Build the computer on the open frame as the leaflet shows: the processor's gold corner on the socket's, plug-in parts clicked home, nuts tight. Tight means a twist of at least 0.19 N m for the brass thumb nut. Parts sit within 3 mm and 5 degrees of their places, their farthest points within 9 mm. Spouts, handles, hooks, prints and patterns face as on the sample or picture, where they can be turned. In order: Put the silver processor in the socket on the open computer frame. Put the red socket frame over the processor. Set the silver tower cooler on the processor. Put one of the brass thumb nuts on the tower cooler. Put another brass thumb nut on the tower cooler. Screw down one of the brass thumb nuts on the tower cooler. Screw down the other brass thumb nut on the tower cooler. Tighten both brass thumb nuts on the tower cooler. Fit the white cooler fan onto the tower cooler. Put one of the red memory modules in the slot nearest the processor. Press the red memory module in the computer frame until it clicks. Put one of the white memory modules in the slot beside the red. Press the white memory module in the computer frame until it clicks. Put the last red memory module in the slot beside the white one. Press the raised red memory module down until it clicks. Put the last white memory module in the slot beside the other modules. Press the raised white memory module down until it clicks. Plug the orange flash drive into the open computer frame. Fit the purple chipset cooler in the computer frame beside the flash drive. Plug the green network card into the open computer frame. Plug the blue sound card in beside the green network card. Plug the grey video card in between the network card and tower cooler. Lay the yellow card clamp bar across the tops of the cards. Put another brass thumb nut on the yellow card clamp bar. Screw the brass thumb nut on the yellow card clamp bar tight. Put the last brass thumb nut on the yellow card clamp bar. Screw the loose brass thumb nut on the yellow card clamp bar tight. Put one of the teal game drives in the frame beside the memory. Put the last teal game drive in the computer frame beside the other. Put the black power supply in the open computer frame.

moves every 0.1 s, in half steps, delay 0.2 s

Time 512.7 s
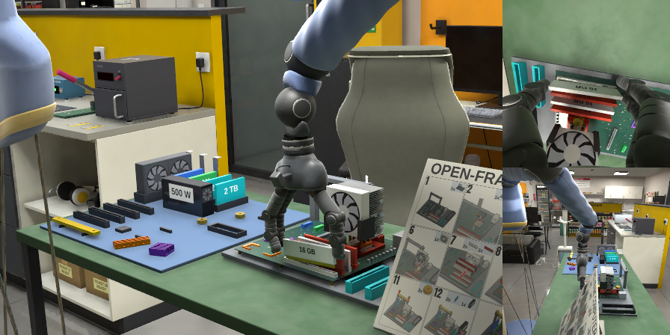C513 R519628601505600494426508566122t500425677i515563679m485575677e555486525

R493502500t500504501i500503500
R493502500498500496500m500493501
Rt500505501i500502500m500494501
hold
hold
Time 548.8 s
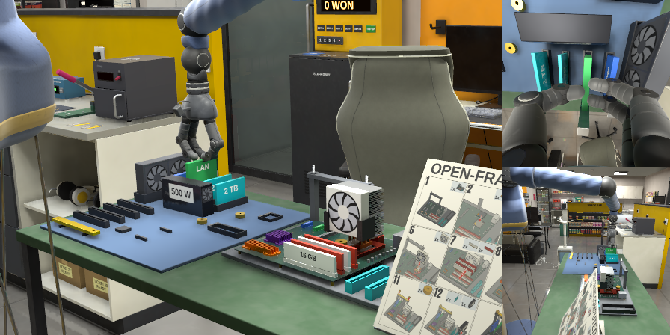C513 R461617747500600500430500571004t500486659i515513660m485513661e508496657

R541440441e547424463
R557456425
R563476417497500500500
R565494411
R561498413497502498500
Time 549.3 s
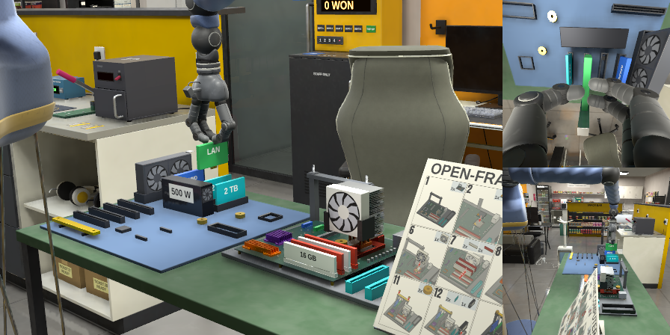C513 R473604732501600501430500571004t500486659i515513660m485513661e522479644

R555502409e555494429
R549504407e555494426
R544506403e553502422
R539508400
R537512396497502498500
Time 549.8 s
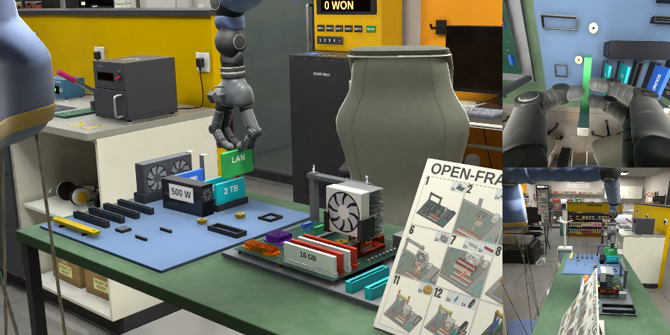C513 R487605709502600500431501572004t500486659i515513660m485513661e537478623

R533514398
R538514401e539508417
R546516407e537504413
R559518417497502500500e532504412
R570518425
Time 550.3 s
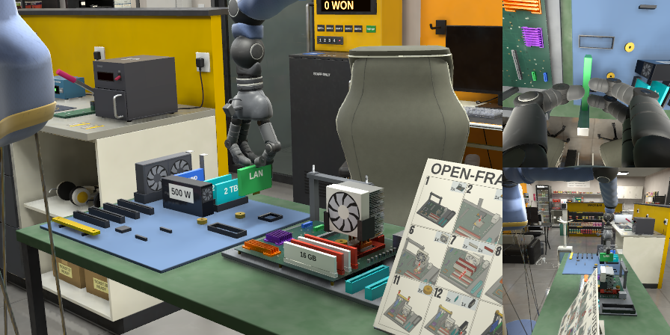C513 R497609685503600499431503573004t500486659i515513660m485513661e546480605

R580520435
R586520444
R582516456
R574514463
R560512469501502498500
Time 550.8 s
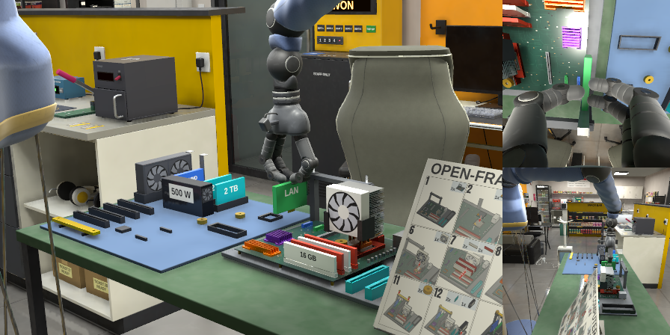C513 R520615666502600498432503573004t500486659i515513660m485513661e554482579

R542508476
R522502487
R506498495
hold
hold
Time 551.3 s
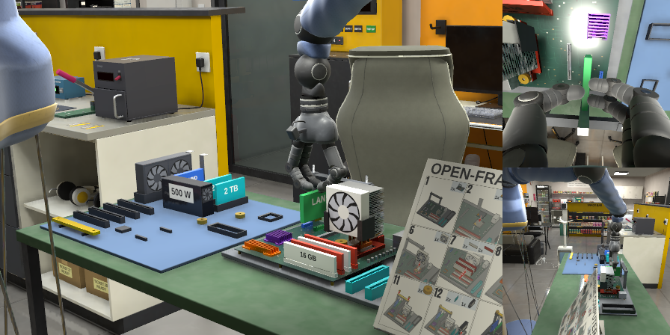C513 R530618661502600498432503574004t500486659i515513660m485513661e556483571

R497502500
R499508502498500499500
R499510502
R499506502
R497506500
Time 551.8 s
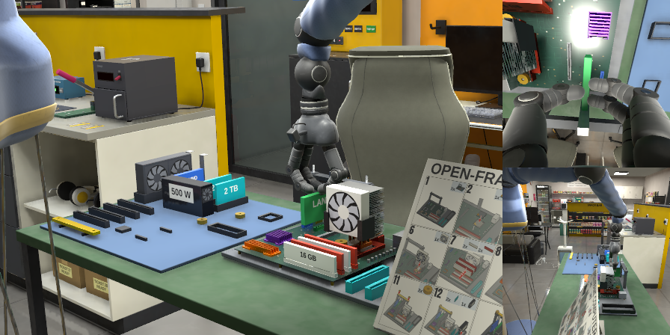C513 R530620661503600497432504574004t500486659i515513660m485513661e556484572

R496506499
R496506499
R497504498
hold
hold
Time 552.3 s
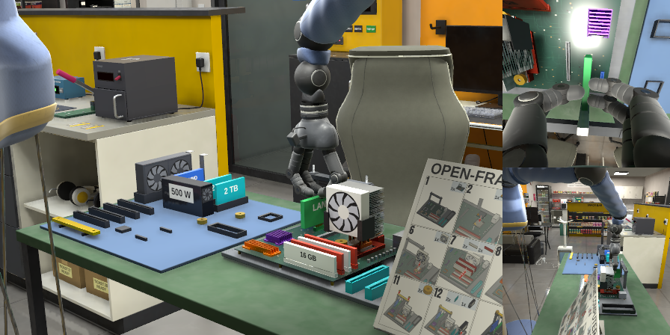C513 R530622662503600497432504574004t500486659i515513660m485513660e555485573

R498510499t500514490i500488493m500488493
R498516499t500515490
R498518499
R500520497m500487494
R500522497
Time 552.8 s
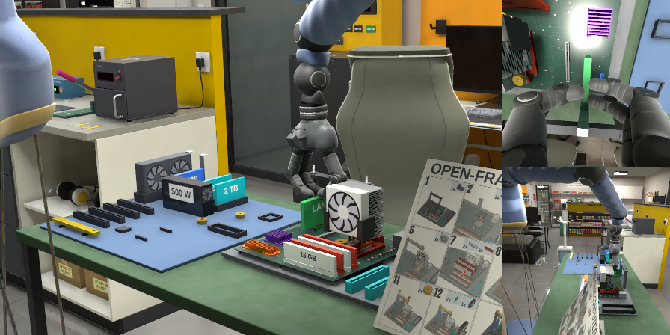C513 R530622662503600498432504574005t500486659i515513660m485513660e555485574

R502524497
R501524496
R501522496
R501524496
R501522496
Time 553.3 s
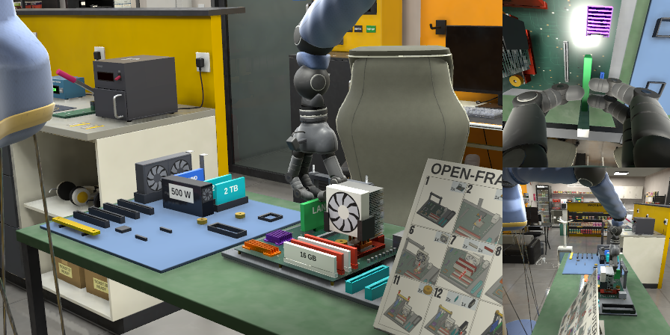C513 R530624662503600498432504574005t500485658i515513659m485513659e555486574

R501514496
R501506496
R501496496
R501490496
R498490496
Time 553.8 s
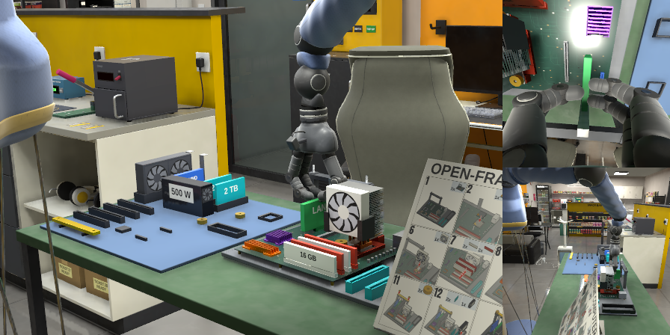C513 R530624662503600498432504574005t500485658i515513659m485513660e555486574

R497490498
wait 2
Rt500508495i500493496m500493496
Rt500500499i500500499m500500499
Rt500498500i500502500m500502500
Rt500497500i500503500m500503500
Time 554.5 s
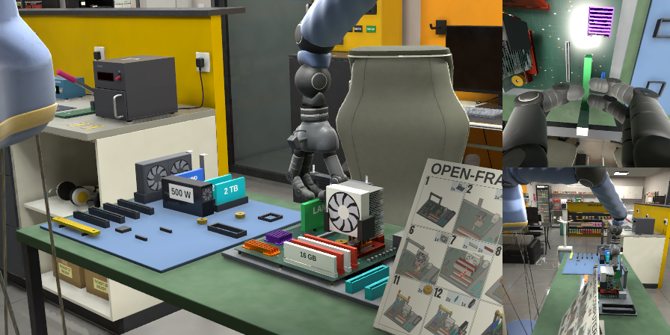C513 R530623662503600497432504574004t500486660i515513660m485513661e555486573

Rt500495500i500505500m500505500
Rt500494500i500505500m500505500
Rt500496499
hold
Rm500501499
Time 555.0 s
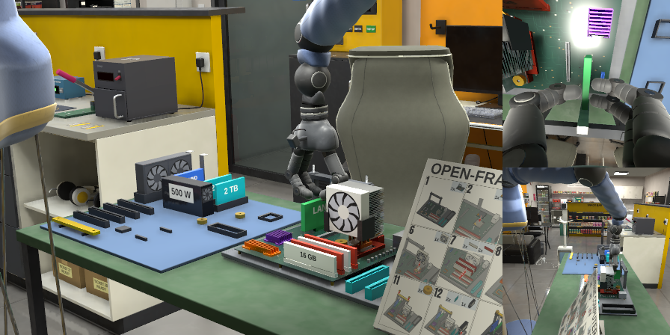C513 R530622662503600497432504574015t500480660i515518660m485518661e555486573

hold
R498490499
R497476500
R497468500
R497468498t500501500e502484494
R498478496
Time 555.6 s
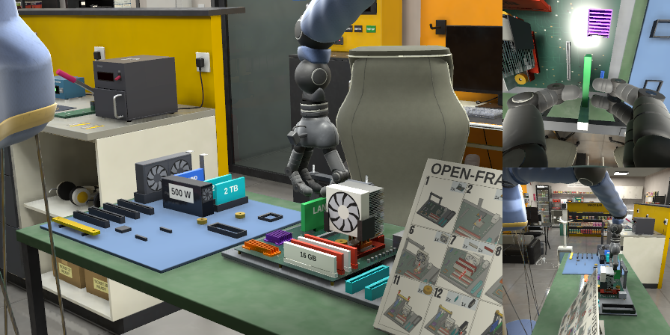C513 R530620662503600498432504574018t500479659i515519660m485519660e556485573

R498486499
hold
hold
Rt500499500m500500501
Rt500492508i500508507m500508508
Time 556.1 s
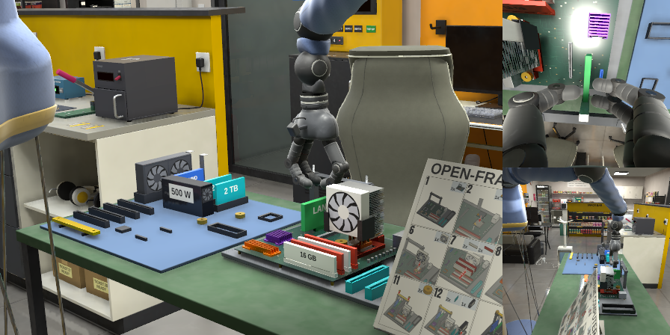C513 R530616662503600497432504574017t500480659i515519660m485519660e556482572

Rt500470519i500530518m500530518
Rt500447520i500549519m500548519
Rt500445510i500555510m500555510
Rt500460499i500538501
Rt500478496i500524497m500524497
Rm500511497
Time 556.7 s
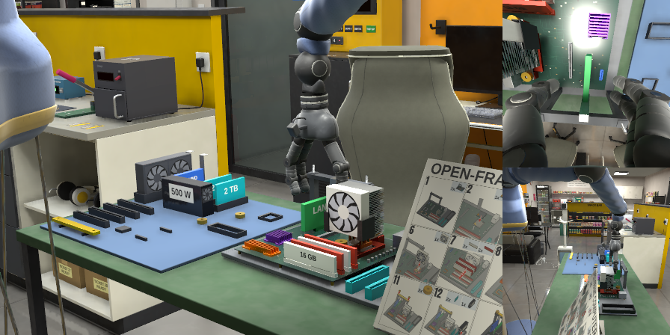C513 R530616662503600497432504574129t500423680i515574681m485574681e556482572

hold
R496494499t500504499i500496499m500498499
R494486501t500512500i500488500m500488500
R491474506502500501500i500489500m500488500
R487470515t500510500i500489500m500489500
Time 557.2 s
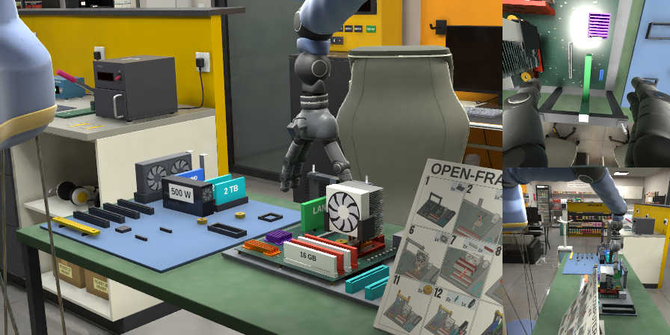C513 R530616662503600497432504574152t500409677i515589678m485589678e556482572

R481470523502500501500t500508499i500489499m500489499
R472476531502500501500t500506499i500490499m500489499
R467480538503500502500t500506500i500489500m500489500
R464486543t500507500i500488500m500488500
R465490544502500504500t500508500i500487500m500487500
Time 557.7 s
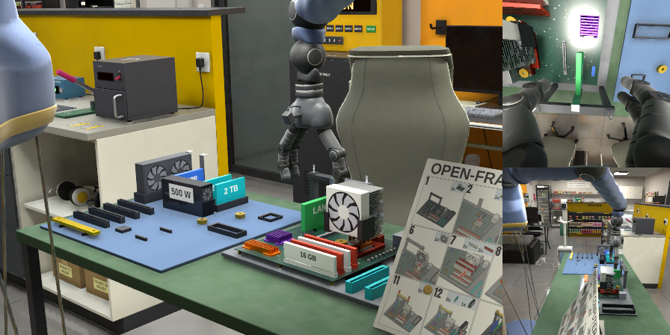C513 R526610668502600499432502574118t500426677i515568678m485567678e555481576

R464492546502500504500t500509500i500488500m500488500
R465494544503500502500t500509500i500488500m500488500e490502540
R462496544505500504500t500509500i500488500m500488500e490502540
R462496544505500504500t500509500i500488500m500488500e490504537
R462498544505498504500t500509500i500488500m500488500e489506542
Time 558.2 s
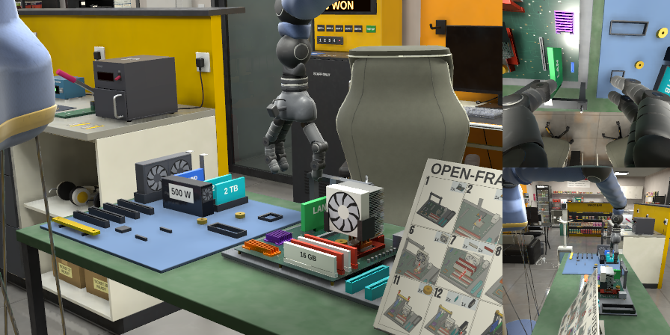C513 R517608680499600501432498574088t500439677i515549678m485549678e553481587

R464498546t500510500i500488500m500488500
R464498546505500504500t500511500i500488500m500488500
R462498544505500504500t500512500i500488500m500488500
R461500543505500504500t500512500i500488500m500488500
R461502543505500504500t500512500i500495500m500495500
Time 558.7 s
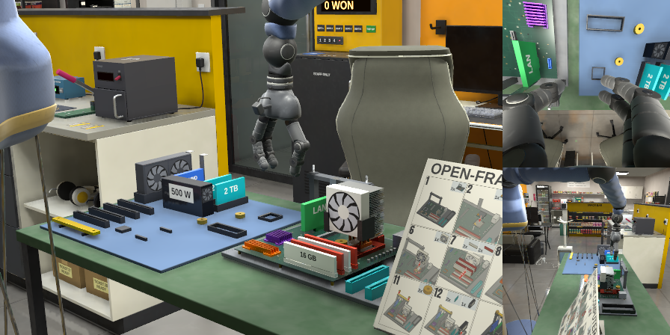C513 R508609692496600505432494573054t500454677i515531678m485531678e549482597

R462502544505500504500t500512500i500495500m500495500
R462500544505498504500t500513500i500497500e485508534
R461500543505498504500t500503499i500497499m500497499e485508534
R460502540505500504500t500514495i500487496m500488496e485510534
R458508536505500504500t500503499i500498499m500498499e486516529
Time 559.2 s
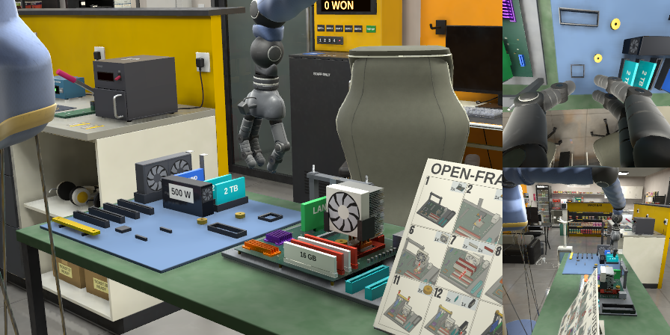C513 R499610703493599508432489572028t500471677i515522678m485522678e546484605

R459502539505500504500t500515495i500490497m500490497e484512533
R459506539505498504500t500497502i500506502m500506502e482512534
R458506541505498504500t500504500i500498500m500498500
R458502541505500504500t500494503i500507502m500507502
R458502541505500504500t500497502
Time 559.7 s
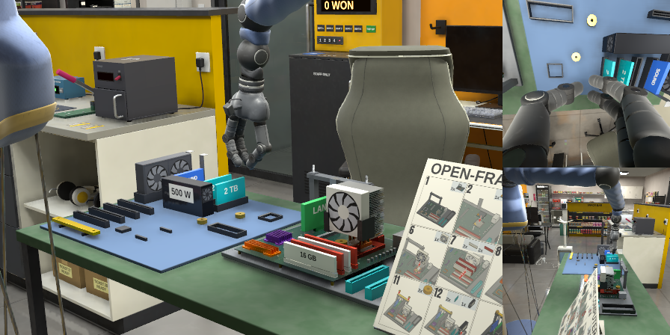C513 R489612715489599511432484571011t500482674i515515676m485515676e541487616

R460504540505500504500
R459504539505500504500i500502501m500502501
R460502540505500504500
R459502542505500504500e477512535
R459502542505500504500e477508535
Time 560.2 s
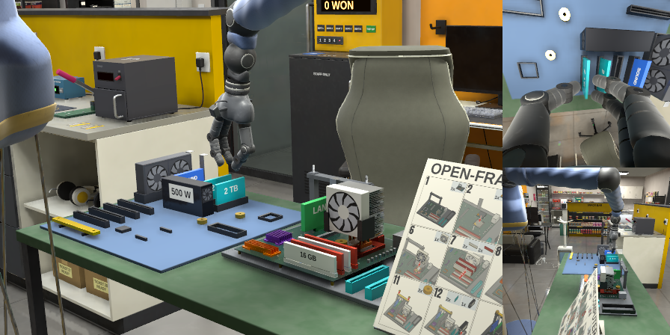C513 R479613726486598514432480571019t500478676i515520678m485520678e537490623

R458502541505498504500
R458502541505498504500
R459500542505500504500
R459502542
R459504539503500502500
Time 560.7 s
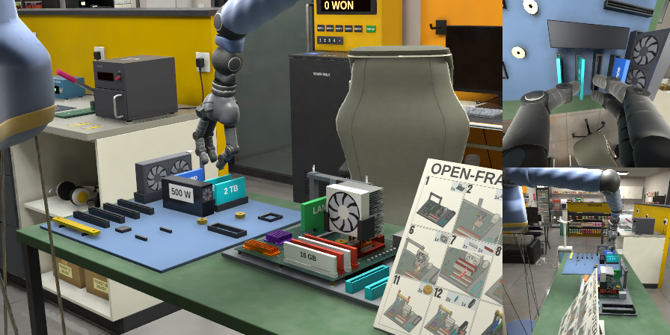C513 R468615738482597518432475569020t500478676i515521678m485521678e529493634

R460504540505500504500
R463502537e472508531
R467500535504500501500
R467500531504500501500
R472502524
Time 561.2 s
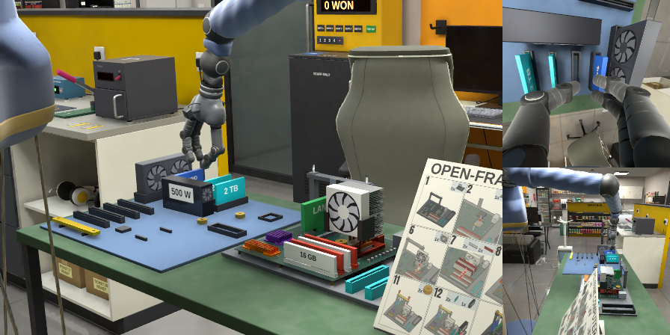C513 R459616748480596520433472569020t500478676i515521678m485521678e523495641

R475500524502500501500
R480500520502500501500
R482500514
R487496508
hold
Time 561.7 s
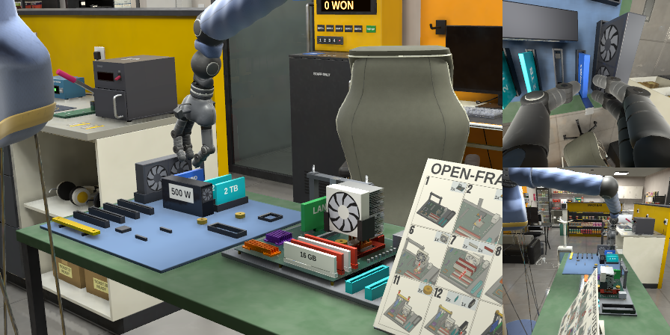C513 R453617756479595522433470568020t500478676i515521678m485521678e518497646

R498496499
hold
hold
R498504499
R497512500
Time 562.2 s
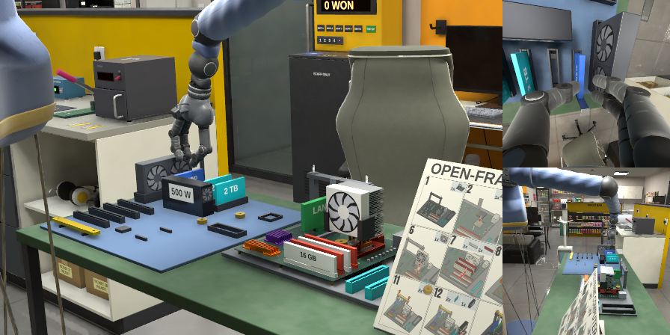C513 R452617757479595522433469568020t500478676i515521678m485521678e517497647

R497522500
R497528500
R497528498
R497524498
R498518499e493510502
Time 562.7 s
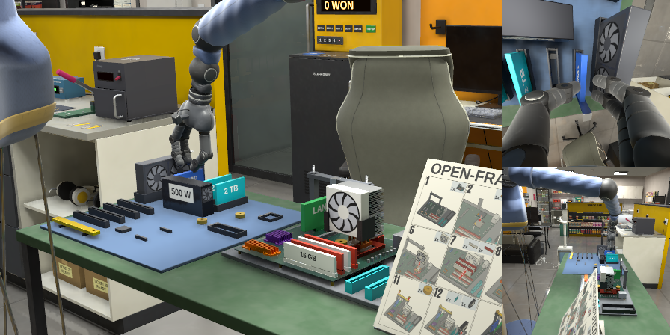C513 R452623757479595522433469568020t500478676i515521678m485521678e516501648

R498512499
R496506499
R497504498
hold
Rt500504500i500496500m500496500
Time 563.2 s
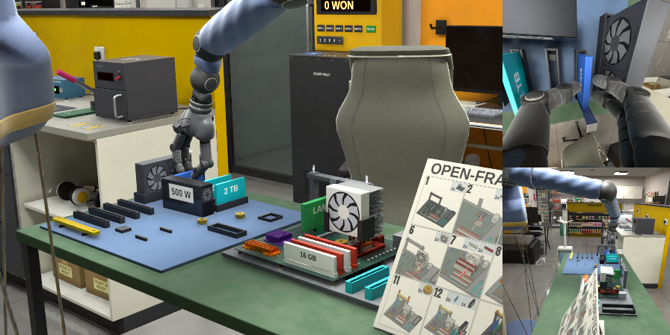C513 R452627757479595522433469568020t500478676i515521678m485521678e515503648

Rt500505500i500495500m500495500
Rt500505500i500495500m500495500
Rt500505500i500495500m500495500
Rt500499500i500494500m500495500
Rt500506497i500495498m500495498
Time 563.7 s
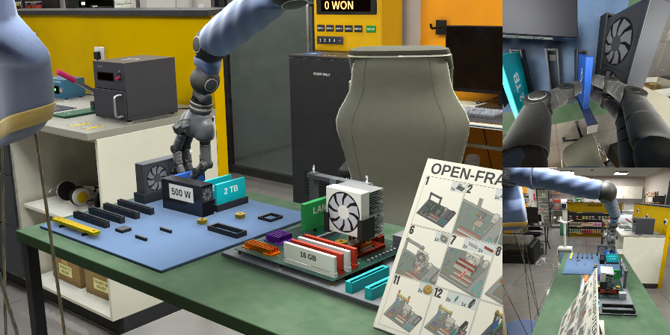C513 R452627757479595522433469568012t500482677i515517678m485517678e515503648

Rt500519491i500487494m500487494
Rt500531484i500479490m500479490
R496496499t500532483i500477489m500477489
R496490499t500531483
R496482499m500476489
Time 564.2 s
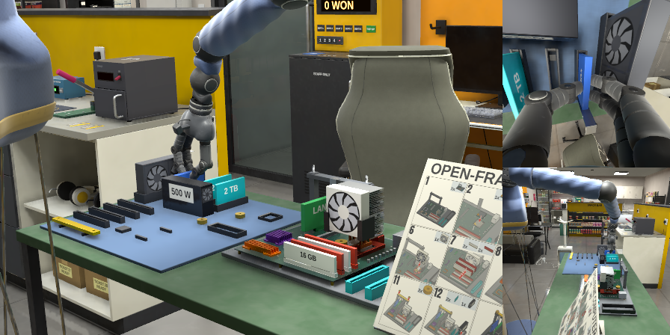C513 R452627757479595522433470568006t500485676i515513678m485513678e515503648

R496472499
R497464500i500476488
R497456500
R498454499
R500468497
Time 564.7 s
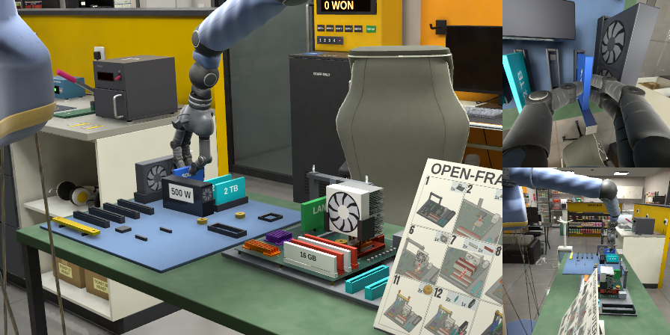C513 R452623757479595522433470568006t500485676i515513678m485513678e516500648

R500484497
hold
hold
R500468493e504480501
R505440484
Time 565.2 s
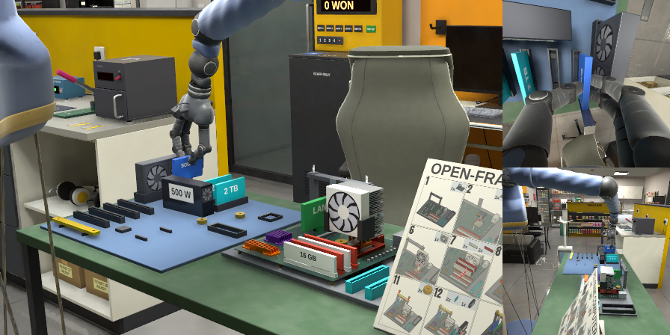C513 R452617757479595522433469568006t500485676i515513677m485513677e517498647

R520424460
R533432432498500499500
R546452410
R551472401496502499500e558482424
R551492396494502498500e554490423
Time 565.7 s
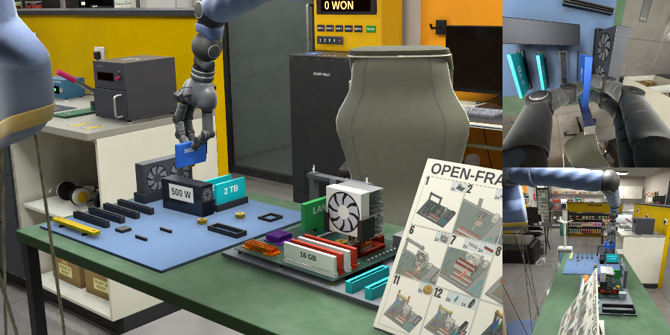C513 R456604749479595522433470568006t500485676i515513677m485513677e525490640

R550500398e553494418
R550508395497500498500e551500414
R551502396497500498500e548498411
R550500395495500496500e544496410
R547500396e541494411
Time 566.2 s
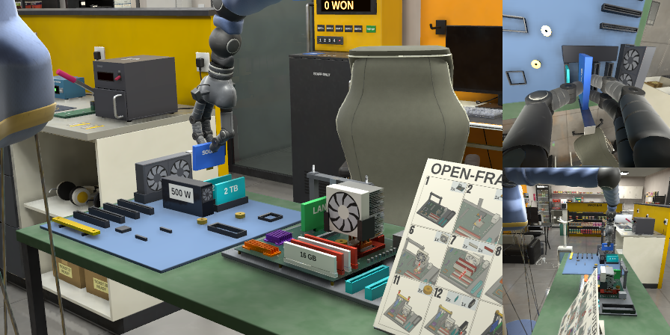C513 R471602720482596521434472570006t500485676i515513677m485513677e543486613

R545496394497502498500e538494404
R547494393497502498500e536496397
R551488401497502498500e529490403
R557500403e525498402
R569512417497500498500e521506404
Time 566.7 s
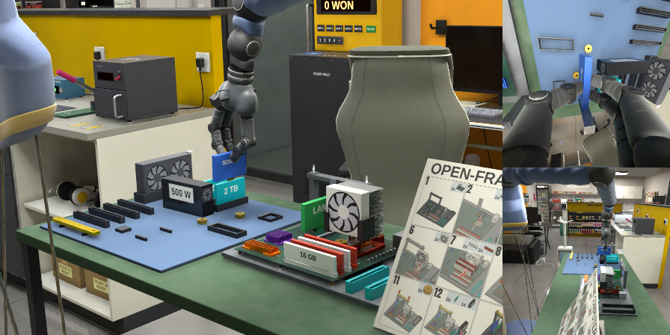C513 R484601692484597519434475571006t500485676i515513677m485513677e553484587

R585522428497500498500e516502410
R592538446
R596544461
R590544469498500499500
R581538475
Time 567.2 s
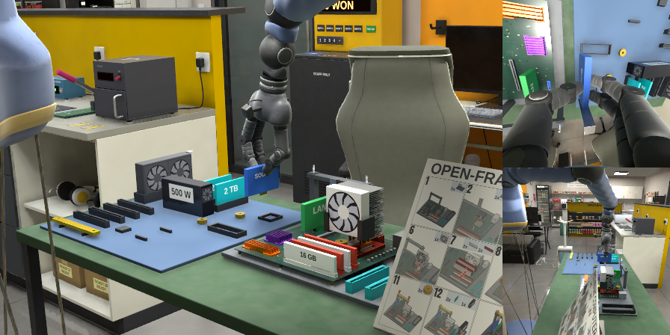C513 R506608674485597517434478572006t500485676i515513677m485513677e557485565

R564530480e502504474
R549522484
R524512491
hold
hold
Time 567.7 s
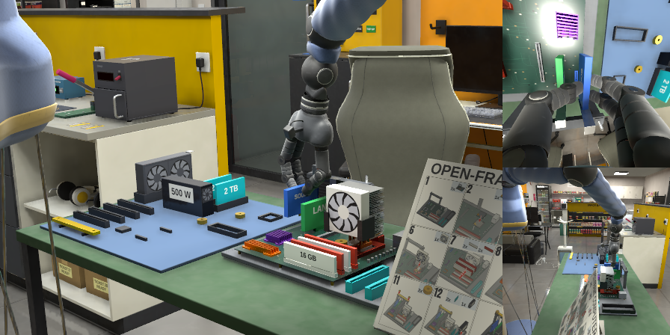C513 R524617668485598516434478572006t500485676i515513677m485513677e557487558

hold
Ri500477490
hold
hold
hold
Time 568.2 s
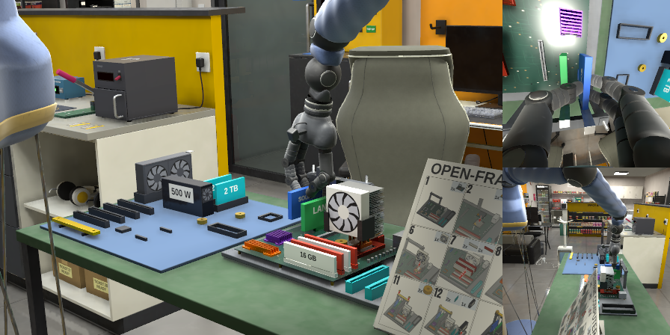C513 R524618668486598516434478572006t500485676i515513677m485513677e557487558

R497502500
R499508502
R500508500
R500506500
R498504499
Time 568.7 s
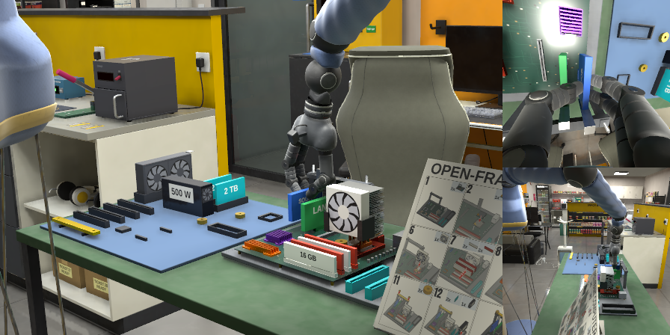C513 R524619668486598516434478572006t500485676i515513678m485513677e557487559

R497506498
R497506498
R498504499
R498504499
hold
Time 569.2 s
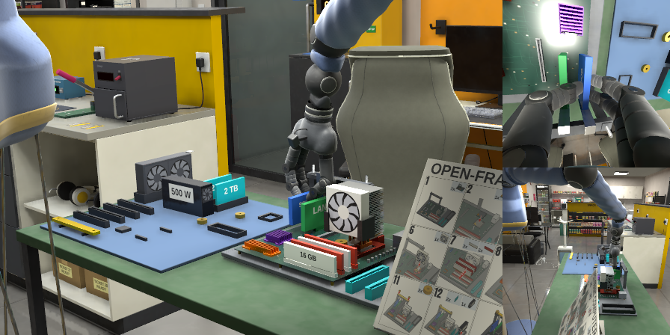C513 R524621668486598516434479572006t500485676i515513678m485513677e557488560

hold
R497502500488502489500t500536478i500472485m500472485
R493502502477502481500t500538476i500471484m500470484
R492502507473500475500
R495502504472500474500i500471485e481492610
R494500501470500473500i500472486
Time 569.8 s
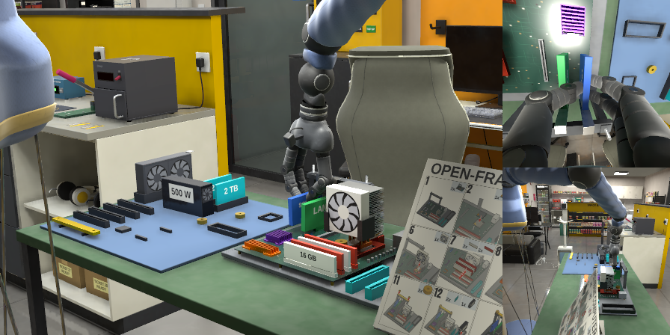C513 R524621669494600507433491574005t500485676i515512677m485513677e555488573

R496502499472500474500
R498506496481500481500t500539475i500473487m500473486
R502512494
R504516491
R504518491i500474488m500474488
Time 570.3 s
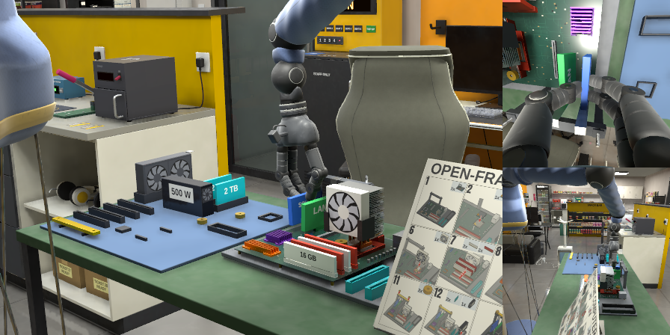C513 R523622670512599488433517573005t500484676i515511675m485511675e551487593

R505520494497500498500i500473487m500473487
R505522494
R505526494
R505526494
hold
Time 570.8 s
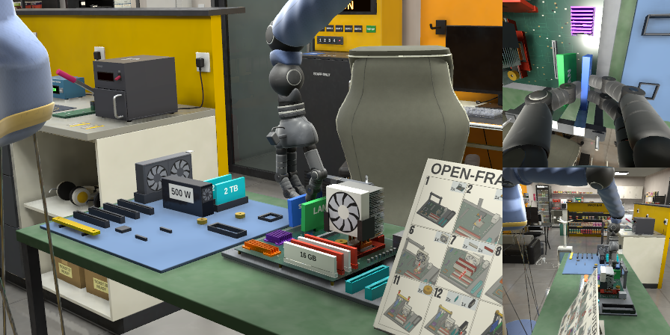C513 R523623670512598488434518573004t500484676i515511675m485511675e550488594

hold
R503512492
R502504494
R502500494
R502496494
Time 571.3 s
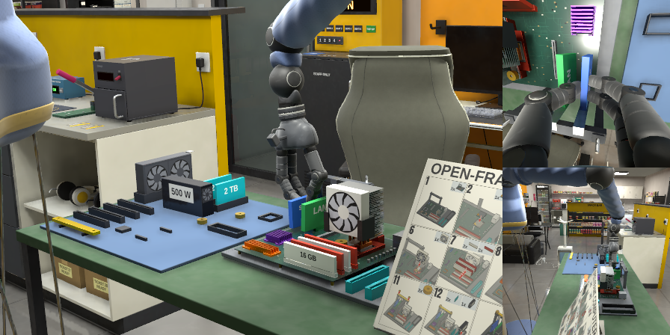C513 R523623670513598487434518573005t500483676i515511675m485511675e550488594

R501494496
hold
hold
R501496496t500522490i500486495m500486495
Rt500499500i500499500m500499500
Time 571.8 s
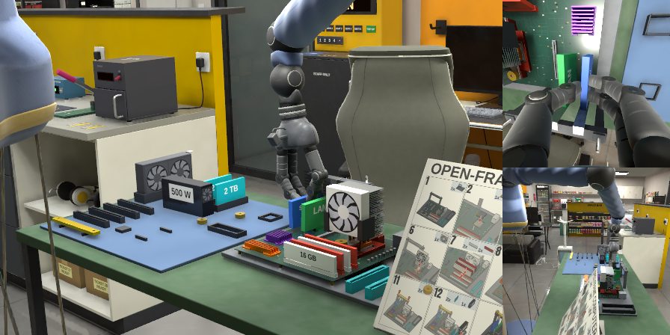C513 R523623669512598487433518573005t500483676i515511675m485511675e550488594

R500494497t500499500i500501500m500501500
R498492499t500499499i500502500m500502500
R496478502e497488510
R492454504e498460513
R479440522e493450527
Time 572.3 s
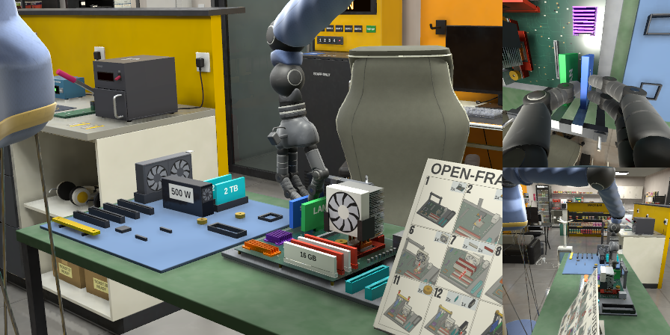C513 R524622669513598487434518573011t500480677i515513676m485513676e550488594

R459442549502500501500i500502501m500501501e486464547
R442456572502500504500t500492500i500512502m500511502
R435472581502500504500t500485500i500519502m500519502
R432480586505498504500i500517501
R433488585505498504500t500492500m500511501
